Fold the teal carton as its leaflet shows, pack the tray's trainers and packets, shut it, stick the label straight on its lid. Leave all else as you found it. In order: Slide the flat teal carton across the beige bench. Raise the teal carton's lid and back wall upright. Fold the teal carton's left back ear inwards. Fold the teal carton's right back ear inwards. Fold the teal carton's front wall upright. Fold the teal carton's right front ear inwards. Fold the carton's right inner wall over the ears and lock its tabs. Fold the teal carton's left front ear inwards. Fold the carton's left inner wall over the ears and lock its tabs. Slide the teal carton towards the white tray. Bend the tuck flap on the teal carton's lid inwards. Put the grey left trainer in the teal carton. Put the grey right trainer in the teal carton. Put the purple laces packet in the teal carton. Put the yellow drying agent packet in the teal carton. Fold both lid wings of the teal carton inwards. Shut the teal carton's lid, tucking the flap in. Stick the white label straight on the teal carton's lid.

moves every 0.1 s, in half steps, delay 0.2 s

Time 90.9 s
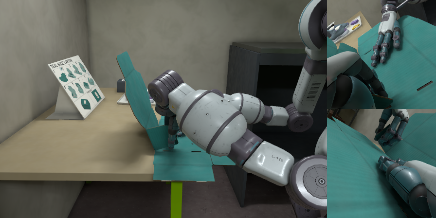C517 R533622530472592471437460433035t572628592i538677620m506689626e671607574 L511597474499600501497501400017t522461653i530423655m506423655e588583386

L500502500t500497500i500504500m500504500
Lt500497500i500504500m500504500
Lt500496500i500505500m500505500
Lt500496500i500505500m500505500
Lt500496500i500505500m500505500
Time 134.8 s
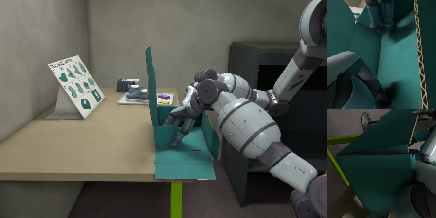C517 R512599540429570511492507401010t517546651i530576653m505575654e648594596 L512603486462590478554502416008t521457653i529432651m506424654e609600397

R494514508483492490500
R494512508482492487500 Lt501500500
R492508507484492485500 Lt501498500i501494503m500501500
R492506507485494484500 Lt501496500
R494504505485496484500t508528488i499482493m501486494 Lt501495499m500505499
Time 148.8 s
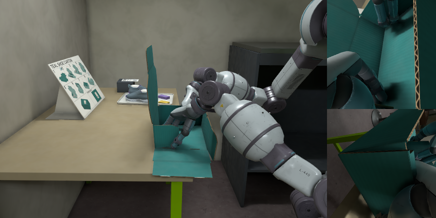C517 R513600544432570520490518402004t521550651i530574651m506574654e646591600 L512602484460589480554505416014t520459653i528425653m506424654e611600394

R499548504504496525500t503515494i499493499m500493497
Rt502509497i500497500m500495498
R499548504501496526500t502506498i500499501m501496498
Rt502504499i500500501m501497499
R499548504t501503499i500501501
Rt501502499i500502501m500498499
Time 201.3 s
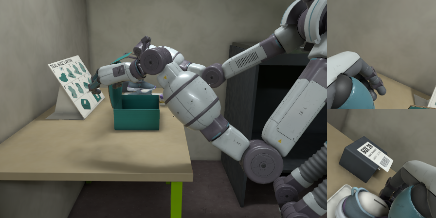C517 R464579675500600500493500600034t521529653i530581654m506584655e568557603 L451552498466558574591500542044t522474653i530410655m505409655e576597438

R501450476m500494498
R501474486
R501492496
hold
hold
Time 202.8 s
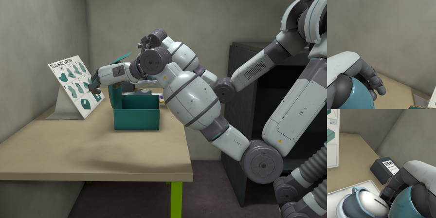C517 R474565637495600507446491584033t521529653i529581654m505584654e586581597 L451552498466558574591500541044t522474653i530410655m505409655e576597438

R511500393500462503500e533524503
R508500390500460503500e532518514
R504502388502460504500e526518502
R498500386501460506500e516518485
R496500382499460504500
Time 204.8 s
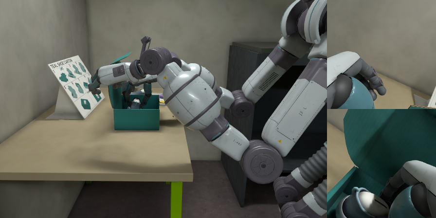C517 R469587552476597500403476498033t521529653i529581654m505584654e603595588 L451553498466558574591500542044t522474653i530410655m505409655e576597438

R500518500t500504499i500497499m500498499
Rt500499500i500501500m500501500
hold
R500502500i500501500m500501500
Rt500499500m500501500
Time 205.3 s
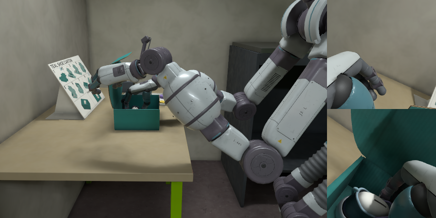C517 R468593552476597500403476498036t521528653i529583654m505586655e605596588 L451552498466558574591500542044t522474653i530410655m505409655e576597438

Rt500497500i500502500m500503500
Rt500495500i500508500m500505500
Ri500509500
Rt501499500i500505500
Rt501501500
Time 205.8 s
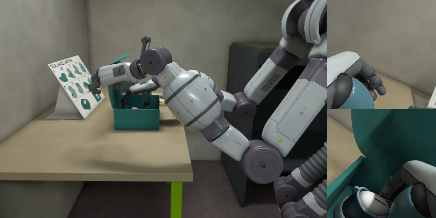C517 R468593552476597500403476498043t521525653i529586655m505589655e605597588 L451553498466558574591500542044t522474653i530410655m505409655e576597438

hold
Rt500501500
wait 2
R503480500t500497500i500503500m501503500
R507458500500500497500
R516432502500500493500t500498500m500502500
R524418505500500487500t500499500
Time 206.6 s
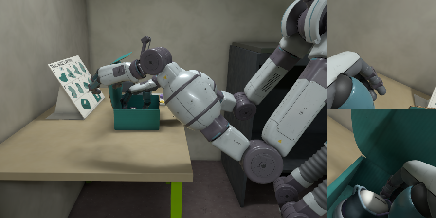C517 R469591552476597500403476498050t521523653i530593655m506593655e603596588 L451553498466558574591500542044t522474653i530410655m505409655e576597438

R526416515499504484500t500496500i500504500m500504500e452460527
R524428525499512484500t500492500i500507500m500507500e455458533
R513456542500522487500t500490500i500510500m500510500e470472523
R503480555498530493500t500490500i500509500m500509500e485488506
R499494564498536496500i500506500e496496502
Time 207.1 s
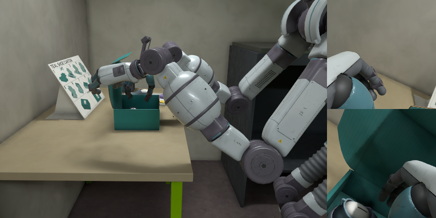C517 R475572556486599501401486504063t521517653i530600655m506600655e594588593 L451552498466558574591500542044t522474653i530410655m505409655e576597438

R499498567498538496500e496496502
R498498569500538497500
R497500568500538497500
R498498566500538497500
R498498566501538498500
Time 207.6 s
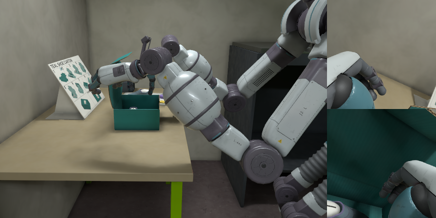C517 R475571573490599502407490535078t521509653i530607655m506607655e593587594 L451553498466558574591500542044t522474653i530410655m505409655e576597438

R497498568501538498500
R497498568501538498500
R497498568498538499500
R498498566498538499500
R497498568500540497500e481482508
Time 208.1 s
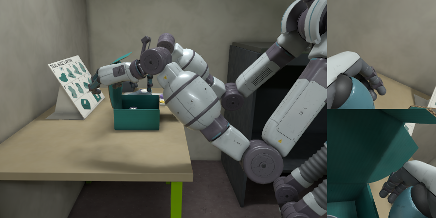C517 R474570590493600503424492565078t521509653i530607655m506607655e590585593 L451552498466558574591500542044t522474653i530410655m505409655e576597438

R497498568501538498500
R498498569501538498500
R499500567500538497500
R497496568500538497500
R497498568500538497500
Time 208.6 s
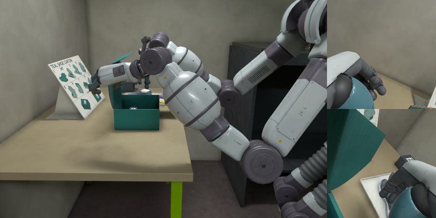C517 R474570608496600503450495587078t521509653i530607655m506607655e585580595 L451553498466558574591500542044t522474653i530410655m505409655e576597438

R497498568501538498500
R497500568501538498500e476468515
R494500568500538497500e476462525
R493500570498538499500e473460522
R492502567498536499500
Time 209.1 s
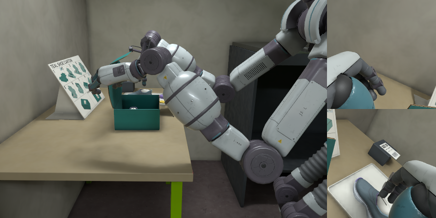C517 R473570625499600503483497598078t521509653i530607655m506607655e578572597 L451552498466558574591500542044t522474653i530410655m505409655e576597438

R492504564500536500500
R489510557500538500500
R490520550500538500500
R493538532500538500500
R496550515499534502500
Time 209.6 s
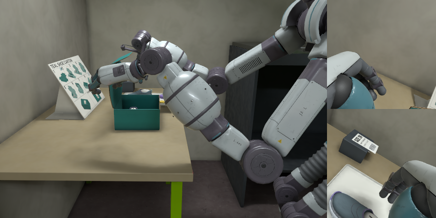C517 R470571642500600501517499599078t521509653i530607655m506607655e570562598 L451552498466558574591500542044t522474653i530410655m505409655e576597438

R499536502499522502500
R500514500
hold
hold
R497528500t500503500i500498500m500498500
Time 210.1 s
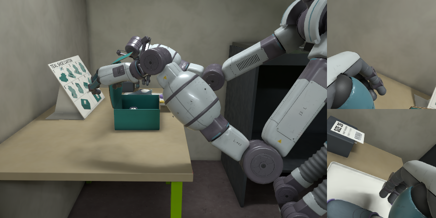C517 R469579645500600500536500593078t521509653i530607655m506607655e567560596 L450553498466558574591500542044t522474653i530410655m505409655e576597438

R493554502t500507500i500495500m500495500
R494566501
R496552502t500505500i500495500m500495500
R499540502t500502500i500499500m500499499
R500530500t501507500i500495500m500497499
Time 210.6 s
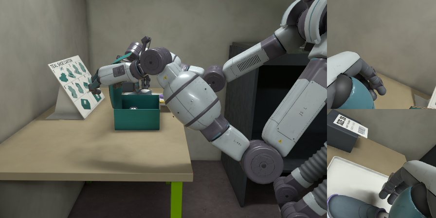C517 R469589645500600500536500593068t521515653i530603655m506602655e568563594 L450553498466558574591500542044t522474653i530410655m505409655e576597438

R500518500t500501500i500498500
Rt500505500i500496500m500497500
Rt500498500i500501500m500500501
Rt500501500i500498500m500499500
Rt500503500i500495500m500496500
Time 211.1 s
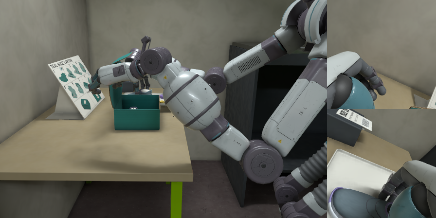C517 R468594645500600500536500593059t521519653i530598655m506599655e569564593 L451552498466558574591500542044t522474653i530410655m505409655e576597438

Rm500495500
Rt500504500i500495500m500495500
Rt500504500i500495500m500495500
Ri500495500m500495500
Rt500503500i500495500m500495500
Rt500504500i500495500m500495500
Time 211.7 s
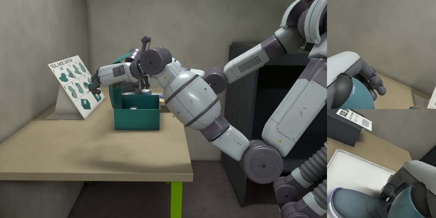C517 R468594645500600500536500593047t522524653i529591655m506592654e569564593 L451553498466558574591500542044t522474653i530410655m505409655e576597438

Ri500494500m500495500
Rt500499500i500499500m500495500
Rm500495500
Rm500495500
Rt500501500i500498500m499500500
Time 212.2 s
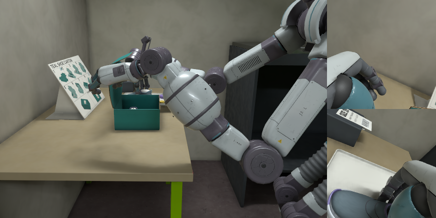C517 R468594645500600500536500593040t521525653i529586655m506584654e569564593 L451552498466558574591500542044t522474653i530410655m505409655e576597438

Rt500509499i500494499m500500499
Rt501516498i500490498m500498499
Rt501520496i500488497m501495498
Rt501518496
Rt501518496i500486497m500493498
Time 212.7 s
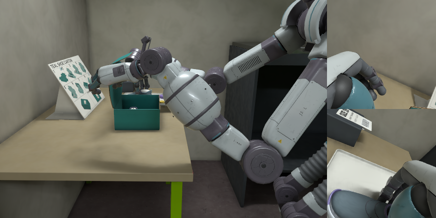C517 R468594645500600500536500593037t521527653i530585655m506583654e569564593 L451553498466558574591500542044t522474653i530410655m505409655e576597438

hold
Rm500493498
hold
R500498500
R500486500
R498468499
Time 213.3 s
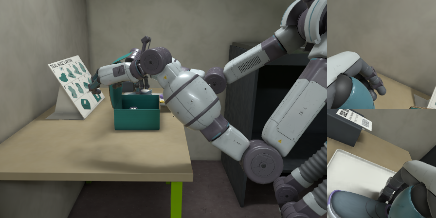C517 R468594645500600500536500593033t521529653i530583655m506581654e569564593 L451553498466558574591500542044t522474653i530410655m505409655e576597438

R498442499
R500422500
R500410500
R500410497e475472484
R499422484e467480447
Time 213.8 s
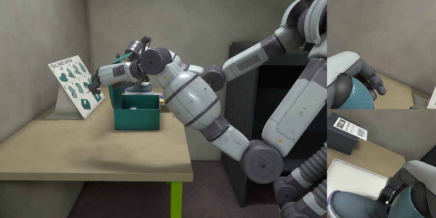C517 R468579645499600500536500593033t521529653i530583655m506581654e566560595 L451552498466558574591500542044t522474653i530410655m505409655e576597438

R500436473e467486430
R500466477e479494452
R500488490t503517497e493498480
hold
R500500503501500498500
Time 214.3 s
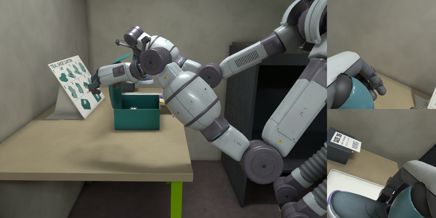C517 R469566641499600500536501593033t521529653i530583655m506581654e561557584 L451553497466558574591500542044t522474653i530410655m505409655e576597438

R500500497501498498500
R502498477498484499500
R505498454497470498500
R508500443497462498500
R508498443495462496500
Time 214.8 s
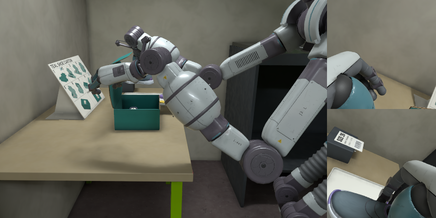C517 R469566637501600499526501597033t522529653i530583655m506581654e563560583 L450553498466558574591500542044t522474653i530410655m505409655e576597438

R508500446495462496500
R507500445495462496500
R507500445495460496500
R505498444495460496500
R507498445492462497500
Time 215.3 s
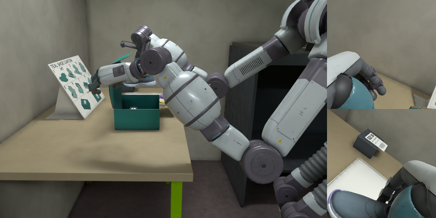C517 R471566622505600497491503600033t522529653i530583655m506581654e569570579 L451553498466558574591500542044t522474653i530410655m505409655e576597438

R508500443492462497500
R507498445495462496500
R506500442495462496500
R505498444495462496500
R507498445492462497500e512514497
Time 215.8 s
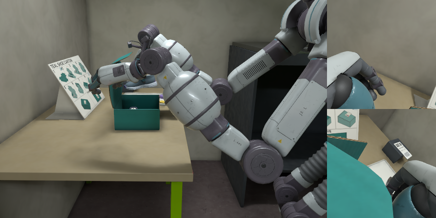C517 R473565608509599495457508590033t522529653i530583655m506581654e573576576 L451553498466558574591500542044t522474653i530410655m505409655e576597438

R507498445492462497500
R507498445495462496500t501518496m500496499
R507498445495462496500
R508500443494462495500
R508500443492462497500
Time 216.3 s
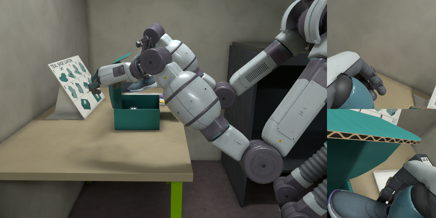C517 R476565593514599496429513570033t522529653i530583655m506581654e576579574 L451552498466558574591500542044t522474653i530410655m505409655e576597438

R506498442494462498500
R505498444494462498500e506504502
R505498444495462496500e506498529
R507498445494462495500e507494550
R508498446494462495500e505490559
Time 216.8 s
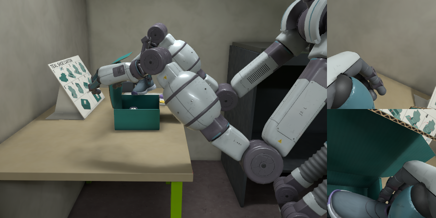C517 R477565578518598498410517541033t521529653i530583655m506581654e578580574 L451552498466558574591500542044t522474653i530410655m505409655e576597438

R507498445492462497500e503486560
R507500445492462497500e502484557
R506508449492466497500e504486548
R505518456492470497500e507490543
R503544472494480498500e519498547
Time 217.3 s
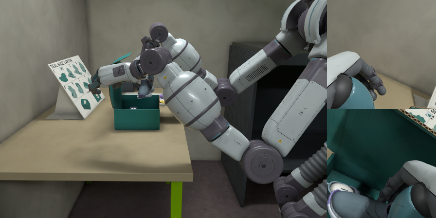C517 R480565564521598501403521507033t521529653i530583655m506581654e578577589 L451552498466558574591500542044t522474653i530410655m505409655e576597438

R501568488e531510541
R502584497
R504584498497500500500
R508576496
R510564497
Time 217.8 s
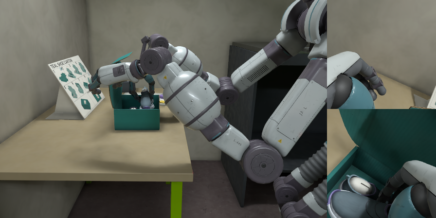C517 R481582559523597501403523498033t521529653i530583655m506581654e585580596 L451553498466558574591500542044t522474653i530410655m505409655e576597438

R508548499
R504536501t502513498i499491498m500496499
R500518500t501504499i500497499m500499499
Rt500499500i501500500m500501500
Ri500501500
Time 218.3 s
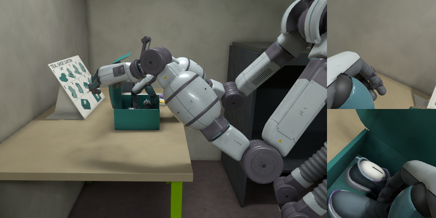C517 R482593559522598501403522498034t522528653i529583655m506581654e591585595 L451552498466558574591500542044t522474653i530410655m505409655e576597438

Ri500501500m500501500
Rt500501500i500501500m500501500
R500502500t500498500i500503500m500503500
Rt500495500i500508500m500510500
Rt500495499i500508499m500511500
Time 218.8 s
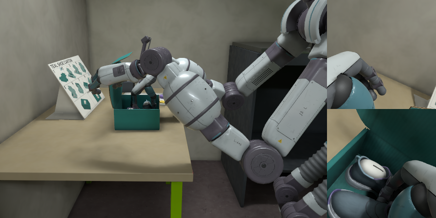C517 R482593559522598501402522498039t521525654i530586655m506583654e591585595 L451552498466558574591500542044t522474653i530410655m505409655e576597438

R500500500t500498500i500504500m500510500
Rm500506500
Ri500499500m500502500
Rt500501500m500498500
Ri500499500m500496500
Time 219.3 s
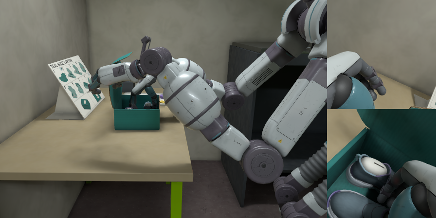C517 R482593559522598501403522498053t521521654i530593655m506596654e591585595 L451553498466558574591500542044t522474653i530410655m505409655e576597438

hold
R500496500t501497500i500503500m500502500
R497480500t501496500i500504500
R493460500
R486434502500500507500t500499500
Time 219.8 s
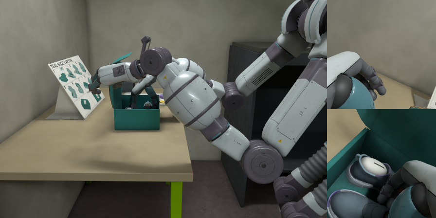C517 R482592559522597501403522498055t522520653i530594655m506595654e591585595 L451553498466558574591500542044t522474653i530410655m505409655e576597438

R481416506500500513500i500502500m500502500
R484414518501502516500t500497500i500505500m500505500
R493428535501506516500t500493500i500508500m500508500
R513458565500512510500t500490500i500510500m500510500
R530484590501516506500t500489500i500511500m500511500
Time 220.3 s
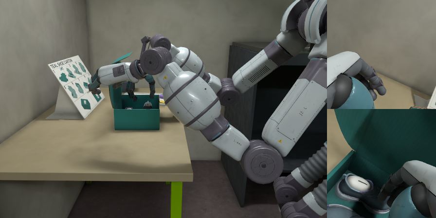C517 R478573563512599501401512500064t522516653i530600655m505600654e586580598 L451553497466558574591500542044t522474653i530410655m505409655e576597438

R540496603500520503500t500489500i500511500m500511500
R542496604500520503500t500490500i500510500m500510500
R543498603500520503500
R541498601502520501500
R541498601502520501500
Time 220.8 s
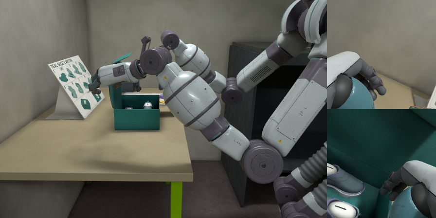C517 R487571588508600499402508516096t521500654i530616655m505616654e597582610 L451552498466558574591500542044t522474653i530410655m505409655e576597438

R540496603502520501500
R542498604502520501500
R540496603502520504500
R537498603502518504500
R534500604502518501500
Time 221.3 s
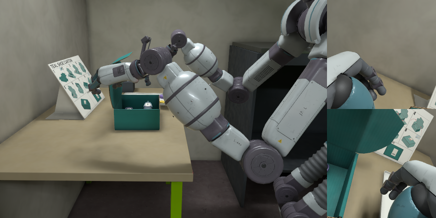C517 R497570614505600498406505534098t521499654i530617655m505617654e610583621 L451553498466558574591500542044t522474653i530410655m505409655e576597438

R528500606502520501500
R520502606503520502500
R512502607503520502500
R505502606503520502500
R503508602503520502500
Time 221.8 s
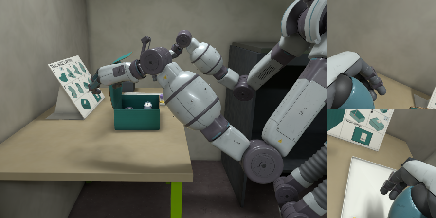C517 R503570642502600498413503549098t521499654i530617655m505617654e619581629 L451552498466558574591500542044t522474653i530410655m505409655e576597438

R499518592503520502500
R499542564503518502500
R499560532503516502500
R501548508503510502500
R500518500
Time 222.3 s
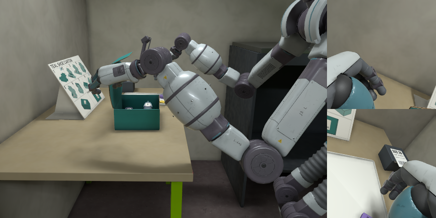C517 R503578662501600499423501563098t521499654i530617655m505617654e622580631 L451553498466558574591500542044t522474653i530410655m505409655e576597438

hold
hold
hold
hold
R499536502t500502500i500498500m500496500
R499570502t500504500i500496500m500495500
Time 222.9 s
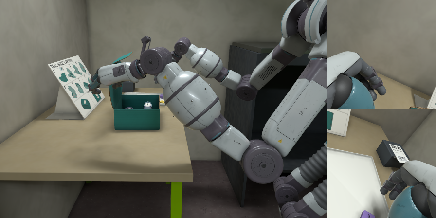C517 R503580662500600500424500564098t521499654i530617655m505617654e623581630 L451552498466558574591500542044t522474653i530410655m505409655e576597438

R499588502m500495500
R498576503t500503500i500496500m500495500
R499562502t500503500i500496500e519514492
R500544500t500503500
R502524501t499500500i500501500
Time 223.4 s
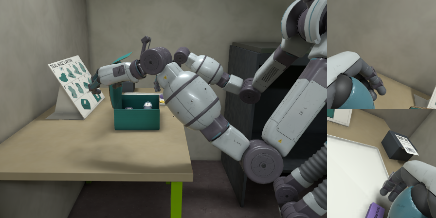C517 R503597663500600500424500564088t522503654i530612655m505610654e628586627 L451553498466558574591500542044t522474653i530410655m505409655e576597438

Rt500502500i500499500m500499500
Rt500500499i500500499m501500500
Rt500503500i500497500m500499500
Rt500504500i500495500m500495500
Rt500506500i500494500
Rm500495500
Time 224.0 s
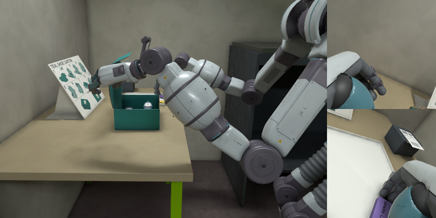C517 R503601663500600500424500564080t522507653i530608655m506607654e630587626 L451552498466558574591500542044t522474653i530410655m505409655e576597438

Rt500504500i500495500m500495500
Rt500504500i500495500m500495500
Rt500505500i500495500m500495500
Rt499500500i500495500m500499500
Rt500501500i500499500
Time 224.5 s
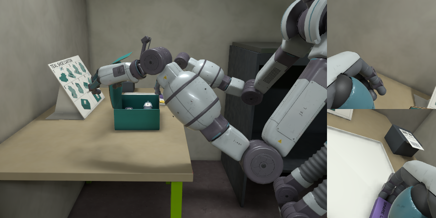C517 R503601663500600500424500564067t522513653i530600655m506600655e630587626 L451553498466558574591500542044t522474653i530410655m505409655e576597438

Rt500506500i500497500m500498500
Rt501511499i500496499m500497499
Rt501512499i500494499
Rt500512499i500493499m500495499
Ri500492500
hold
